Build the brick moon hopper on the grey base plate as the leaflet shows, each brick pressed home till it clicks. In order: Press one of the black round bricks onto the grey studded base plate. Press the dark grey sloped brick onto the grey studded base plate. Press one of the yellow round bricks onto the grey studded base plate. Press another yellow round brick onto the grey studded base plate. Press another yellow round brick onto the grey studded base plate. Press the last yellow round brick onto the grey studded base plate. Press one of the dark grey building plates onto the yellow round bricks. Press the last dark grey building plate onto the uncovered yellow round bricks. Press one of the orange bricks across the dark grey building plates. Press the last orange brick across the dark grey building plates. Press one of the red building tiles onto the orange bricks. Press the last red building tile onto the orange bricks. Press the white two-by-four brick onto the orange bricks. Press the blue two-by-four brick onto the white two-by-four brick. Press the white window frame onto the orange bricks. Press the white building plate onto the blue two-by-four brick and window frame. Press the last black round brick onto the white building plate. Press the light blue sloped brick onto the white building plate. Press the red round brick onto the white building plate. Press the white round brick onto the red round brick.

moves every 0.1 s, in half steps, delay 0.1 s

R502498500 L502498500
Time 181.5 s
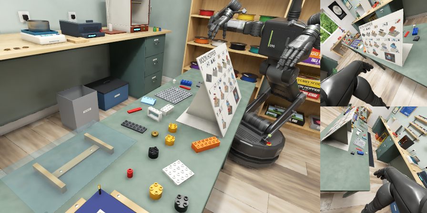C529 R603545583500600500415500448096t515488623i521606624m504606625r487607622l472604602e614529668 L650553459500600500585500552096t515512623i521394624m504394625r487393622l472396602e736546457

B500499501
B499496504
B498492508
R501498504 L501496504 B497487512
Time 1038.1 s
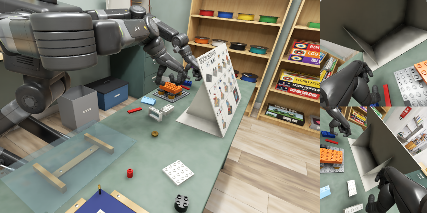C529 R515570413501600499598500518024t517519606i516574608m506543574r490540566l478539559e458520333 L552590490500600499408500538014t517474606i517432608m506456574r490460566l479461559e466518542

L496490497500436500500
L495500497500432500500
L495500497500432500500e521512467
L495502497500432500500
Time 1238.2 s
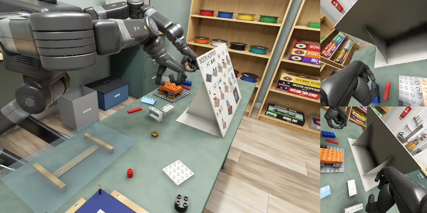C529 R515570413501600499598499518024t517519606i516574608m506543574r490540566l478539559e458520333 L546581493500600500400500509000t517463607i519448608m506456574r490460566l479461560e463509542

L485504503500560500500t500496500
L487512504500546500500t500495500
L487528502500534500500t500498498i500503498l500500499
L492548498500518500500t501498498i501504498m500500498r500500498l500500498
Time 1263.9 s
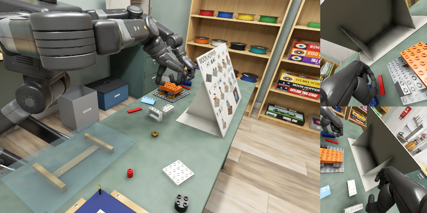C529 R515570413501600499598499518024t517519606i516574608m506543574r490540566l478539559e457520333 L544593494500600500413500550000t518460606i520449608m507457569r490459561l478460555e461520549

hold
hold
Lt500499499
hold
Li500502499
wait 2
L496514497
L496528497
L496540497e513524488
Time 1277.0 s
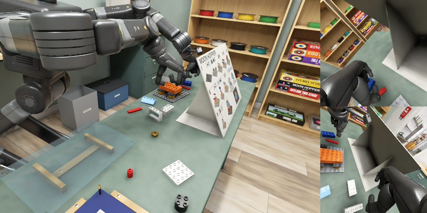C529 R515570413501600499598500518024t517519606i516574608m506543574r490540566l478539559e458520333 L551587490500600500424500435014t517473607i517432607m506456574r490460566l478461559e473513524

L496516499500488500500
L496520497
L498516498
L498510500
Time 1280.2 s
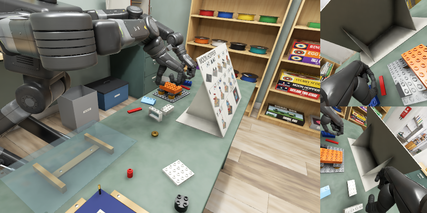C529 R515570413501600499598500518024t517519606i516574608m506543574r490540566l478539559e457520333 L544592494500600499413500550000t518461606i520449608m507456571r490460563l479461556e460520549

hold
hold
hold
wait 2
L496514497i500501499
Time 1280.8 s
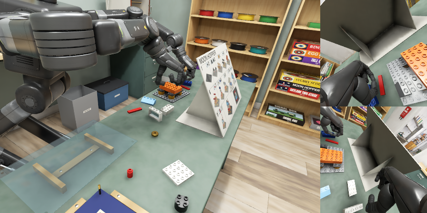C529 R515570413501600499598500518024t517519606i516574608m506543574r490540566l478539559e457520333 L544593494500600500413500550000t518461606i519449608m507456568r490459561l479460555e461521549

L496530497
L495542497e510524490
L495542497e511520488
L495536497e510524490
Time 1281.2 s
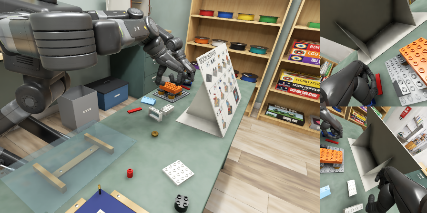C529 R515570413501600499598500518024t517519606i516574608m506543574r490540566l478539559e457520333 L544599494500600499413500550000t518461606i519449608m507456568r490459561l479460555e461523548

L496528497
L496522497
L496518497
L499512494
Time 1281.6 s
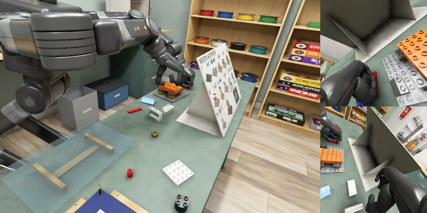C529 R515570413501600499598499518024t517519606i516574608m506543574r490540566l478539559e458520333 L544604494500600499413500550000t518461606i519450607m507456568r490459561l479460555e462526547

L508512491t500497498i500502499m500500499r500499499
L523510484m500499498r500499498l500500499
L533510480t500496499l500500498
L529510479i500503500m500499498r499499498
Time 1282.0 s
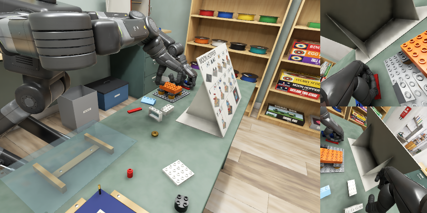C529 R515570413501600499598499518024t517519606i516574608m506543574r490540566l478539559e458520333 L548604492500600499413501550000t518461605i520450606m507456567r490459560l479460554e464527545

L517510485m500500498r499499498l500499499
Ll500499499
L497506495
L494498499
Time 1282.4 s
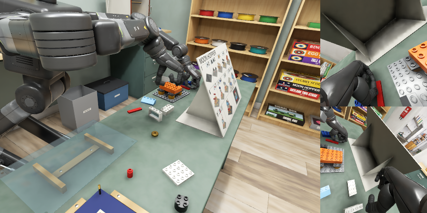C529 R515570413501600499598500518024t517519606i516574608m506543574r490540566l478539559e458520333 L552604490500600499413500550000t517461605i519450607m507456565r490458558l478459552e467529541

L494484499
L496468499t501500500i500498500m500500502r500501501l501501501e500490498
L496458497t500507500i498489500m500501505r500502503l500501502
L495468497t500512501i498484500m500503506r500502507l500501504
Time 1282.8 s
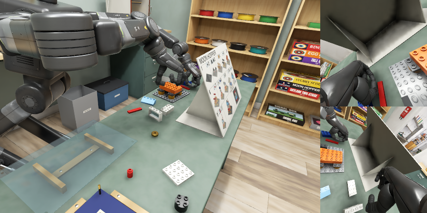C529 R515570413501600499598500518024t517519606i516574608m506543574r490540566l478539559e458520333 L552601491500600499413500550000t518461606i519448608m507456566r490458558l479459553e467527541

Lt499512500i498486500m499500507l500501503
Lt500507500r500500504
Lr500500502l500500502
hold
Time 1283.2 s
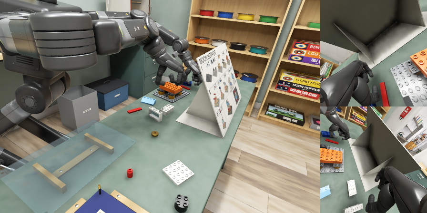C529 R515570413501600499598500518024t517519606i516574608m506543574r490540566l478539559e457520333 L552598491500600500413500550014t517473606i517433608m506456573r490460565l478460556e467525541

L495496495m500500501r500500501
L495488495l501500501
L495474497500496498500l501500501
L496458499500486500500
L494452499502472500500
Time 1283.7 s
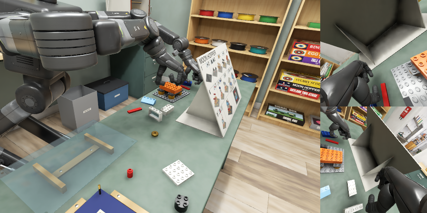C529 R515570413501600499598500518024t517519606i516574608m506543574r490540566l478539559e457520333 L552595490500600499413500549014t517474606i517432608m506456574r490460566l478460558e466523542

L495458495502456500500l500501501
L495476495502444500500e507460475
L495490497500436500500
L494498499500432500500
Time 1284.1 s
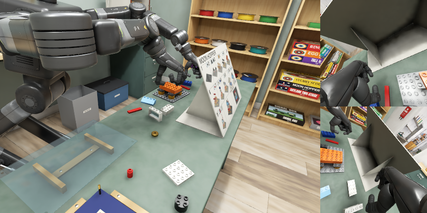C529 R515570413501600499598499518024t517519606i516574608m506543574r490540566l478539559e457520333 L552587490500600500403500523014t517474606i517432608m506456574r490460566l478461559e466514540

L494502499500430500500
L495502497500432500500
L495502495500432500500e525498446
L495502497500434500500
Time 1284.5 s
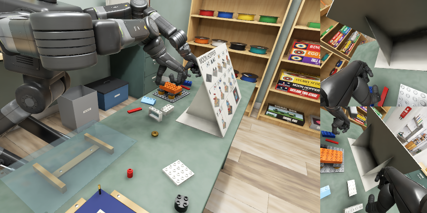C529 R515570413501600499598500518024t517519606i516574608m506543574r490540566l478539559e457520333 L551587491500600500403500477014t517474606i517432608m506456574r490460566l478461559e469511533

L496500497500436500500
L496500497500446500500
L495502497502458500500
L494508499502474500500
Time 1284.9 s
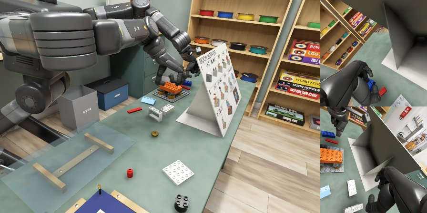C529 R515570413501600499598500518024t517519606i516574608m506543574r490540566l478539559e458520333 L551587490500600499422500438014t517474606i517432608m506456574r490460566l478461559e473510523

L496518499
L498522500
L498518500500500500500
L498510498
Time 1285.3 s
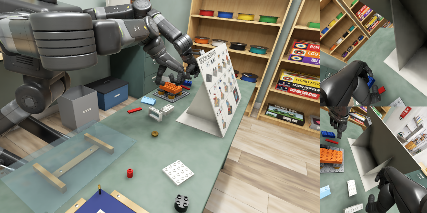C529 R515570413501600499598499518024t517519606i516574608m506543574r490540566l478539559e458520333 L551590490500600500429500429014t517474606i517432608m506456574r490460566l478461559e475513520

L496504497
hold
hold
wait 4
L496492497t500495500i501505500
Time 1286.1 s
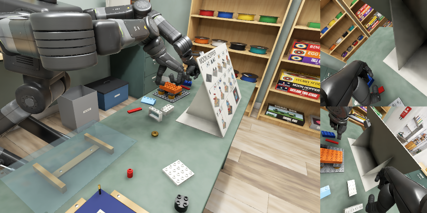C529 R515570413501600499598500518024t517519606i516574608m506543574r490540566l478539559e458520333 L551591490500600500430500429014t517474606i517432608m506456574r490460566l478461559e475513520

L496482497500502500500
L494464499500510500500i500505500e494484509
L492452500500520500500i500505500
L489454502500536500500t500499500i500505500
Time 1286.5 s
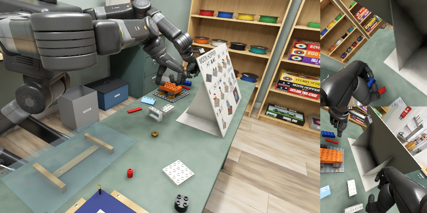C529 R515570413501600499598500518024t517519606i516574608m506543574r490540566l478539559e458520333 L551586490500600500426500432007t517469606i518437608m506456574r490460566l478461559e474511520

L487468504500550500500t500498500i501505500
L485486505500560500500t500497500i501505500
L485496505500566500500t500497500i501505500e474508560
L485500505500568500500t500497500i500505500e473508556
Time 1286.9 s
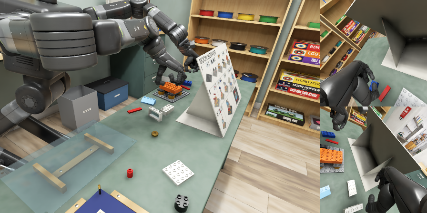C529 R515570413501600499598499518024t517519606i516574608m506543574r490540566l478539559e458520333 L549581491500600500407500462001t517466606i519443608m506456574r490460566l478461559e469507531

L483500505500568500500t500497500i500505500
L483502505500568500500t500497500
L483502505500568500500t500497500
L485500505498566500500t500497500
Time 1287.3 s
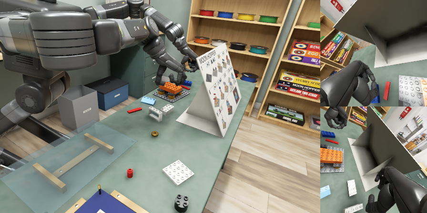C529 R515570413501600499598500518024t517519606i516574608m506543574r490540566l478539559e457520333 L546581493500600500400500509000t518463607i519448608m506456574r490460566l478461559e463508542

L485502503498560500500t500496500
L487512502500548498500t500495499
L488530500500534498500t500498498i500503498
L492548498500518500500i501504498m500500497r500499498l501499498e511538498
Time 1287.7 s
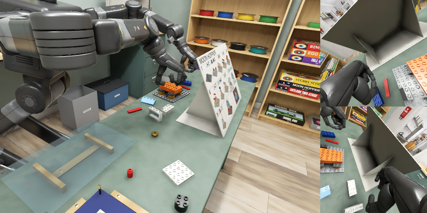C529 R515570413501600499598499518024t517519606i516574608m506543574r490540566l478539559e457520333 L544582494500600500411500545000t517460607i519448609m506456574r490460566l478461559e459514549

L494560499t501499499r500500497e514532491
L495550497m500500497r500500497l501500497e514526489
L495530497m500500497r500500497l500500498e509524494
L495514497l500500498
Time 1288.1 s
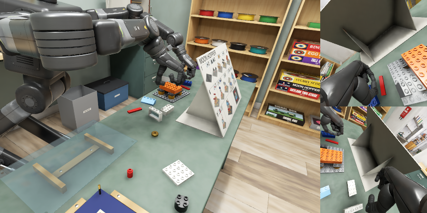C529 R515570413501600499598499518024t517519606i516574608m506543574r490540566l478539559e457520333 L544592494500600499413500549000t518461606i520449608m506456571r490460563l479460557e461518548

Lm500500498r500499498
hold
hold
Lt500498499i500502499
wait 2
L495514497i500501498
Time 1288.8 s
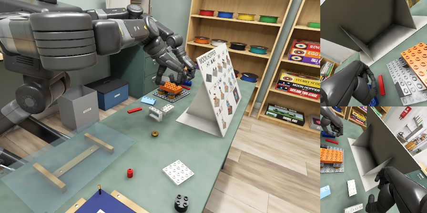C529 R515570413501600499598499518024t517519606i516574608m506543574r490540566l478539559e458520333 L544593494500600499413500549000t518461606i519449608m506456568r490459561l479460555e461519548

L496528497
L496540499
L496542497t500498499
L495538497
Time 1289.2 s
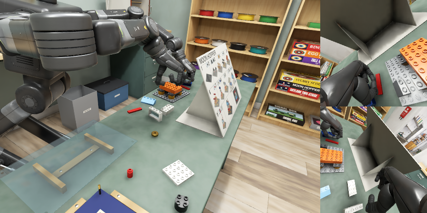C529 R515570413501600499598500518024t517519606i516574608m506543574r490540566l478539559e458520333 L544599494500600499413500549000t518461606i519449607m506456568r490459561l479460555e462521548

L495530497
L495522497
L495518497
L501512494502502500500
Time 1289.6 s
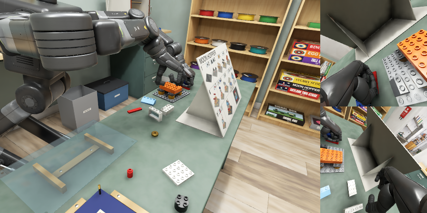C529 R515570413501600499598499518024t517519606i516574608m506543574r490540566l478539559e458520333 L544604494500600499413501549000t517460606i519449607m506456568r490459561l479460555e463524547

L508510489t501497498i501503499m500500499r500499499l500499499
L522510484m500499498r500499498l500499498
L533510480m500500497r500499498
L528508481t500496499i500503500m500500497r500499498l500500498
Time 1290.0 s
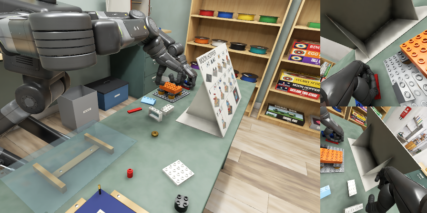C529 R515570413501600499598499518024t517519606i516574608m506543574r490540566l478539559e458520333 L548604492500600500413500550000t518461605i520450606m506456567r490458560l478459554e464526545

L517508485m500500498e518520471
L506508491r500500499e510514482
L499506496l501499500
L495496497
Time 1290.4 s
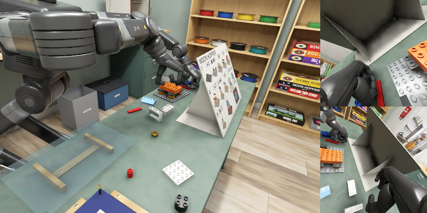C529 R515570413501600499598499518024t517519606i516574608m506543574r490540566l478539559e458520333 L552604490500600500413500550000t517461605i520450607m506456565r490458558l478459552e468527540

L495484497i500502499
L495468497t501500500i499498500m500500502r500501501l501501501
L495456497t500507501i498489501m500501505r500500503l500502503
L495468497t500510501i498484501m500502506r500502506l500502506
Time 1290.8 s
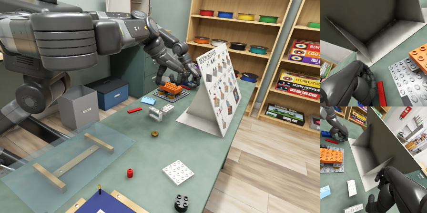C529 R515570413501600499598500518024t517519606i516574608m506543574r490540566l478539559e458520333 L552601490500600500413500550000t518461606i519448607m506456566r490458559l479459553e467526540

Lt499511501i498486501m500500507r500501504
Lr499500503l500500504
Lt500504500m500499503r500500502l500500502
Li500499499r500500502
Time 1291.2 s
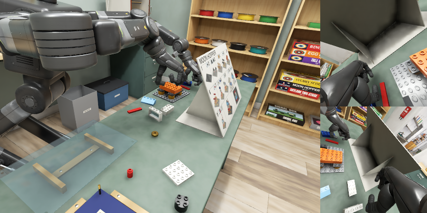C529 R515570413501600499598499518024t517519606i516574608m506543574r490540566l478539559e457520333 L552598490500600500413500550013t517473607i517433608m506456573r490459564l478461559e467524541

L495494497
L495488497
L496474497500494498500
L496458497500486500500e499476496
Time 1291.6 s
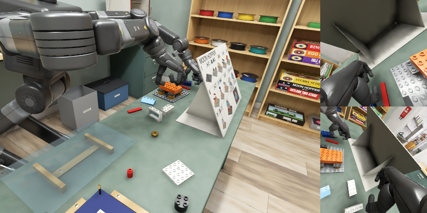C529 R515570413501600499598500518024t517519606i516574608m506543574r490540566l478539559e457520333 L552596490500600500413500550014t517474607i517432607m506456574r490459565l478461560e467524541

L495450497500472500500
L493460496500456500500
L495476497500442500500e508474479
L495490497500436500500e512494478
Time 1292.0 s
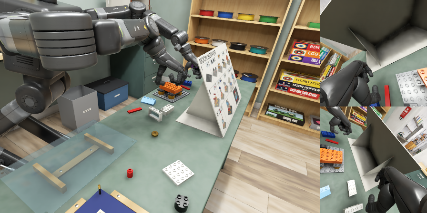C529 R515570413501600499598499518024t517519606i516574608m506543574r490540566l478539559e457520333 L552588491500600500404500529014t517474607i517432607m506456574r490459565l478461560e466515540

L495498497500432500500
L495502497500430500500
L496500497500432500500
L495502497502432500500e527504446
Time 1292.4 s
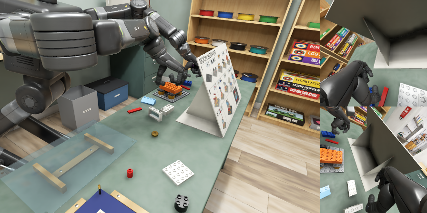C529 R515570413501600499598500518024t517519606i516574608m506543574r490540566l478539559e458520333 L552587490500600500401500483014t517474607i517432607m506456574r490459565l478461560e468512536

L495502497502434500500
L495500497500436500500
L495502497500444500500e522514449
L496502499500458500500
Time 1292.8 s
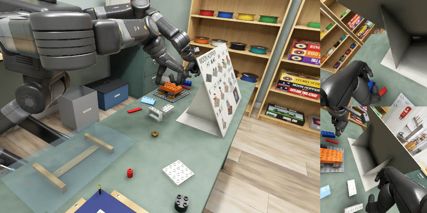C529 R515570413501600499598500518024t517519606i516574608m506543574r490540566l478539559e457520333 L551587490500600500419500441014t517474607i517432607m506456574r490459565l478461560e472511526

L496508499500474500500
L496516499500488500500
L496522497
L498518498
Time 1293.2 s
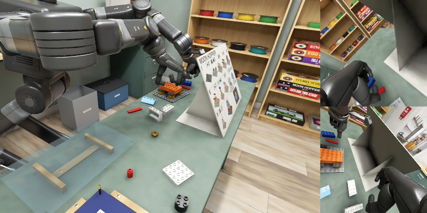C529 R515570413501600499598499518024t517519606i516574608m506543574r490540566l478539559e458520333 L551589490500600500430500429014t517474607i517432607m506456574r490459565l478461560e475512520

L498510498
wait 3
L496500499
hold
hold
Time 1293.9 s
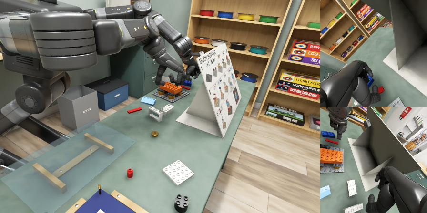C529 R515570413501600499598499518024t517519606i516574608m506543574r490540566l478539559e458520333 L551591490500600500429500429014t517474607i517432607m506456574r490459565l478461560e475514520

hold
L496494497t500495499i500505500
L496484497500502500500
L494464499500510500500t500496500
L492452500500520500500t500498500i500505500e488476522
